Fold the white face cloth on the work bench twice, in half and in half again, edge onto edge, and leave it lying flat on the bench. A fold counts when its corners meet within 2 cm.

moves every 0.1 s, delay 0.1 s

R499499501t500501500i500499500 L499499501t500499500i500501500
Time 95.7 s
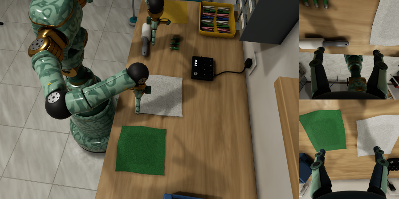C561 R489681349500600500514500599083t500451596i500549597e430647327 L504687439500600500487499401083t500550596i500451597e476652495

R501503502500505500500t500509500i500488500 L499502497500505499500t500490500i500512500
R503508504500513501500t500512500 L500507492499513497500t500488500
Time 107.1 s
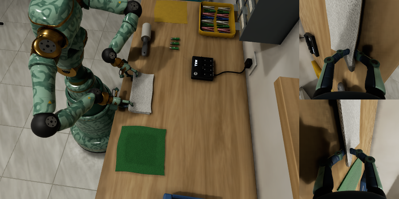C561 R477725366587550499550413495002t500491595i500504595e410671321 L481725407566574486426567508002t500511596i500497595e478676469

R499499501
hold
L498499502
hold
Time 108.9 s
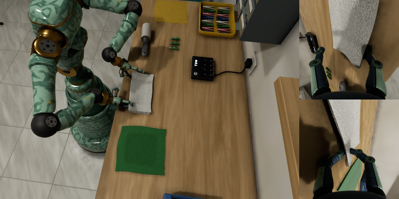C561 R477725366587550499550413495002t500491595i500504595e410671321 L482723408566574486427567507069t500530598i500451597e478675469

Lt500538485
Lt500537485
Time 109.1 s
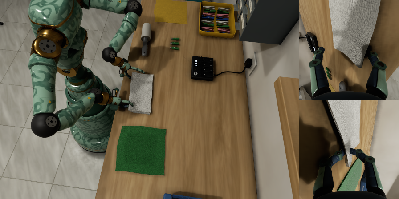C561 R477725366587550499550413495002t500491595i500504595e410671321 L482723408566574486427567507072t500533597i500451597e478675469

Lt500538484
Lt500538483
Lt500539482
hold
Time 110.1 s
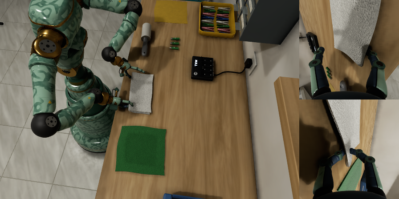C561 R477725366587550498550413496002t500491595i500504595e410672321 L481722408566574486426567507074t500535599i500451597e478675469

R500495506483500499500 L484499503500500503500e501495495
R501492508474499499500 L481496505500501505500e502488494
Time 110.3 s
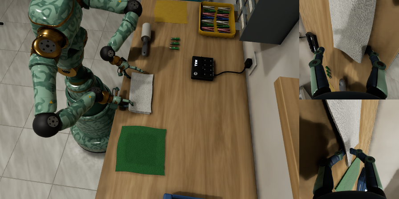C561 R478724367587549492549413506002t500491595i500504595e413673322 L478721408565575486425566507082t500544598i500451597e479674468

R503487511465498498500 L481492509499502507500
R503484514459496496500e536513514 L484488514497504509500
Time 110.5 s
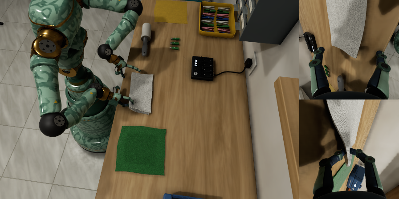C561 R478721369588544482548417528002t500491595i500504595e419676324 L474720409560578485422562508083t500569583i500451597e479671468

R504481519454493494500 L492481521493506512500t500488509
R505480522451489493500 L499478527489507514500t500479515
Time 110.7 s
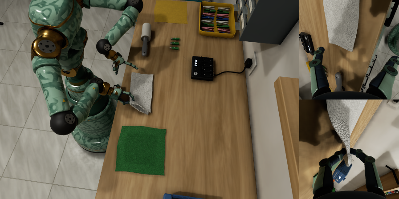C561 R479717372591533474542429556002t500491595i500504595e427678328 L472716413553582479417555509083t500570582i500451597e480669476

R506482525449485494500 L504480528487508514500t500480514
R506485527448481495500i500482489e517508513 L507484526486508514500e479493567
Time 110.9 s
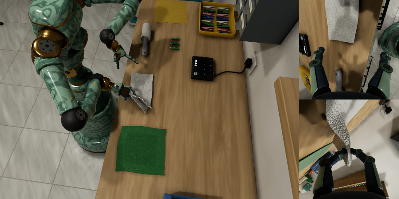C561 R481713378595519474532453582002t500491595i500504595e433680331 L473712419542585468412547509083t500554594i500451597e477665490

R506489529448478499500e512503509 L510489522485508514500
R506493530448477503500e510498506 L514494520484508513500
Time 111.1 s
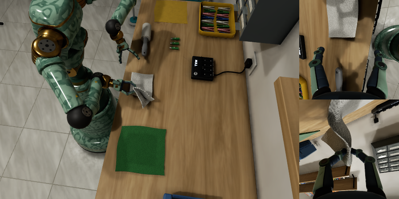C561 R482711384598509484517487598002t500491595i500504595e435682333 L475710424531585457408538509083t500551596i500451597e472665504

R506497529448476508500e511490503 L516497518483507512500t500499500
R505500529449476512500e516482505 L516498517483506513500
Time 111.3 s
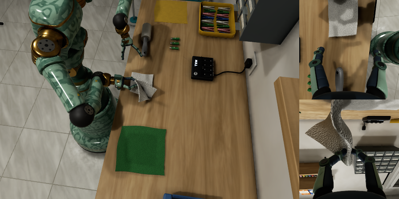C561 R484710390599511498500525597002t500491595i500504595e437680334 L478709427521581445406531510083t500550596i500451597e465664513

R504503527450479516500e525477511 L516498517483505513500
R503507525450483518500e533476520 L516498516483504512500
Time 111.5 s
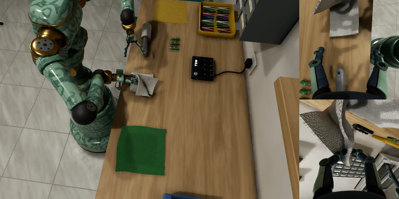C561 R485711396597522507481557580002t500491595i500505595e442675336 L482708431511575435403523510083t500549596i500451597e460663518

R502508522451489517500e537481530 L513498513485503510500
R500508519454494513500e537488538 L510498510489503507500
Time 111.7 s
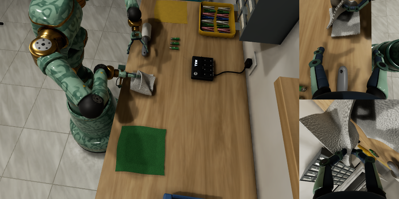C561 R486713401593537505466578553002t500492595i500505595e450671342 L485708434505567426402517509083t500549596i500451597e457664521

R497510515461497509500e531496539 L504498505494502504500
R494511510469499506500e523501535 L500499501
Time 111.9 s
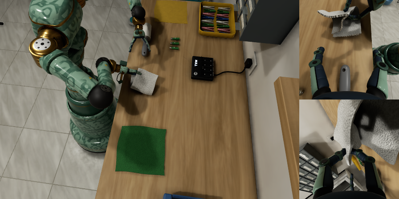C561 R485715405590543495459587527002t500492595i500505595e457670351 L487708435501564423401514510083t500549596i500451597e456665522

R492512506478500504500
R491514505486500502500
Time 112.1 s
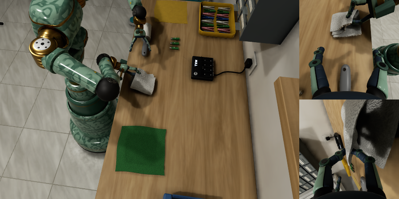C561 R484718406589544488457589511002t500492595i500505595e460671357 L487708436501563423401514510083t500549596i500451597e456665522

R491512504493500500500
R491510503497500499500 L498499499
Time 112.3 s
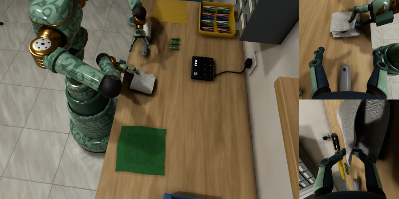C561 R482721407589544485457590505002t500492595i500505595e461673360 L487708435501564423401514510083t500549596i500451597e456665522

R492507502
R494505502500500499500
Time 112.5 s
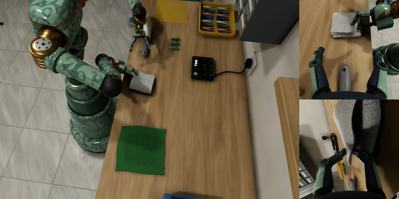C561 R481722408589543485457590505002t500492595i500505595e462675362 L487708435501564423401514510083t500549596i500451597e456665522

R496502501
hold
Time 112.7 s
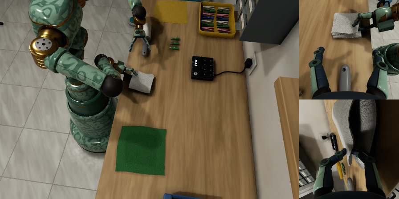C561 R480723408589543485458590505002t500492595i500505595e462676362 L487708435501564423401514510083t500549596i500451597e456665522

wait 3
R499500499
R499500498 L498499498
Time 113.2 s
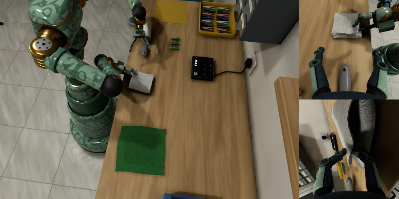C561 R480723408589543485458590505002t500492595i500505595e462676362 L487708435501564423401514510083t500549596i500451597e456665522

R499500498 L498499497
hold
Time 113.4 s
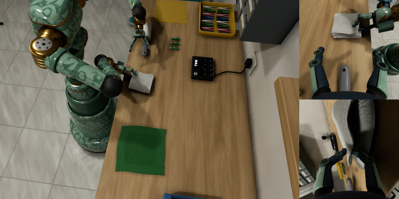C561 R480723408589543485457590505002t500492595i500505595e461676362 L486708435501564423401514510083t500549596i500451597e457665522

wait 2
R499499500
R498499501
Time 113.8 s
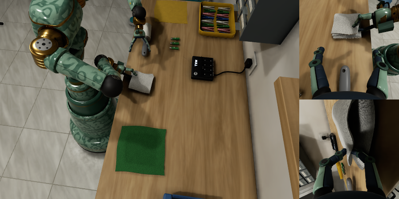C561 R480723408589543485458590505002t500492595i500505595e461676362 L486708435501564423401514510083t500549596i500451597e457665522

R497499503
R496499504
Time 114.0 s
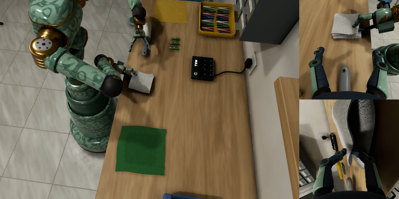C561 R480723408589543485458590505002t500492595i500505595e462677363 L486708435501564423401514510083t500550596i500451597e457665522

R497499503
R497499503
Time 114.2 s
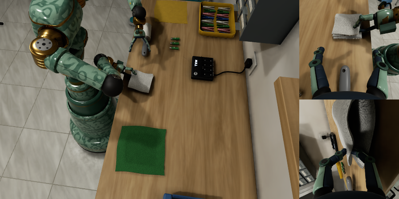C561 R479723409589543485458590505002t500492595i500505595e462677363 L486708435501564423401514510083t500549596i500451597e457665522

hold
hold
